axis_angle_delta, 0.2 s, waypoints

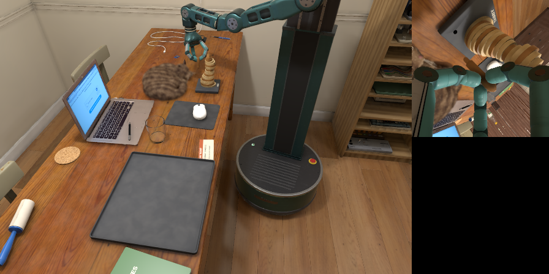R 87 -492 125, 49 49 -72, 53 50 69, 12, tips 0 -9 135, 15 8 137, -14 8 137. Base. Camera 1316 133 827, -67 -32 -67, -42 91 -2

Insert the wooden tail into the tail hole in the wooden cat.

position: -1.4 1.3 -3.8; rotation: 0.17 -0.32 -0.93 16.3; gripper: 0.0; thumb: 0.0 0.0 0.0; index: -0.4 -0.2 -0.3; middle: 0.3 -0.2 -0.3
base: 0.0 0.0 0.0
